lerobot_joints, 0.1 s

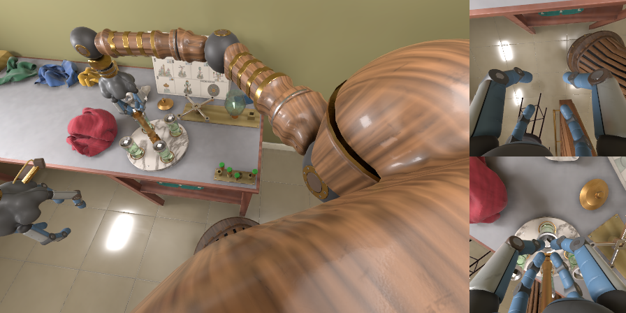R joints 11 82 -86 67 -99 91 6, 796 33 1015, 0 0 -100, -65 -76 0, 23, tips 0 -21 178, 21 0 179, 0 21 179, -21 0 179. L joints 81 92 -95 137 -92 85 -34, 460 360 1049, 0 0 -100, 0 -100 0, 90, tips 0 55 179, 55 0 179, 0 -55 179, -55 0 179. Torso joints 383. Base. Camera 91 -32 1608, 39 -26 -88, -55 -83 0
{"right_j1.pos": 11.1, "right_j2.pos": 82.0, "right_j3.pos": -85.7, "right_j4.pos": 66.9, "right_j5.pos": -99.1, "right_j6.pos": 90.7, "right_j7.pos": 6.4, "right_grip.pos": 12, "right_thumb_x.pos": 0.0, "right_thumb_y.pos": -21.0, "right_thumb_z.pos": 178.5, "right_index_x.pos": 20.9, "right_index_y.pos": -0.4, "right_index_z.pos": 178.7, "right_middle_x.pos": 0.1, "right_middle_y.pos": 21.3, "right_middle_z.pos": 179.2, "right_ring_x.pos": -20.8, "right_ring_y.pos": -0.3, "right_ring_z.pos": 179.0, "left_j1.pos": 81.0, "left_j2.pos": 92.4, "left_j3.pos": -95.4, "left_j4.pos": 137.1, "left_j5.pos": -92.4, "left_j6.pos": 84.5, "left_j7.pos": -33.8, "left_grip.pos": 46, "left_thumb_x.pos": 0.0, "left_thumb_y.pos": 54.7, "left_thumb_z.pos": 179.2, "left_index_x.pos": 54.7, "left_index_y.pos": 0.0, "left_index_z.pos": 178.7, "left_middle_x.pos": 0.0, "left_middle_y.pos": -54.7, "left_middle_z.pos": 178.7, "left_ring_x.pos": -54.7, "left_ring_y.pos": 0.0, "left_ring_z.pos": 178.7, "t1.pos": 383.0, "forward.pos": 0.0, "left.pos": 0.0, "turn_left.pos": 0.0}

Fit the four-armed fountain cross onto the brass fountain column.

{"right_j1.pos": 13.0, "right_j2.pos": 83.7, "right_j3.pos": -84.6, "right_j4.pos": 69.3, "right_j5.pos": -97.8, "right_j6.pos": 92.2, "right_j7.pos": 7.7, "right_grip.pos": 23, "right_thumb_x.pos": 0.0, "right_thumb_y.pos": -35.1, "right_thumb_z.pos": 178.5, "right_index_x.pos": 34.9, "right_index_y.pos": -0.4, "right_index_z.pos": 178.7, "right_middle_x.pos": 0.1, "right_middle_y.pos": 35.3, "right_middle_z.pos": 179.2, "right_ring_x.pos": -34.8, "right_ring_y.pos": -0.3, "right_ring_z.pos": 179.0, "left_j1.pos": 81.0, "left_j2.pos": 92.4, "left_j3.pos": -95.4, "left_j4.pos": 137.1, "left_j5.pos": -92.4, "left_j6.pos": 84.5, "left_j7.pos": -33.7, "left_grip.pos": 46, "left_thumb_x.pos": 0.0, "left_thumb_y.pos": 54.9, "left_thumb_z.pos": 179.2, "left_index_x.pos": 54.3, "left_index_y.pos": 0.0, "left_index_z.pos": 179.3, "left_middle_x.pos": 0.0, "left_middle_y.pos": -54.3, "left_middle_z.pos": 179.4, "left_ring_x.pos": -54.3, "left_ring_y.pos": 0.0, "left_ring_z.pos": 179.3, "t1.pos": 383.2, "forward.pos": 0.1, "left.pos": -0.1, "turn_left.pos": 0.0}
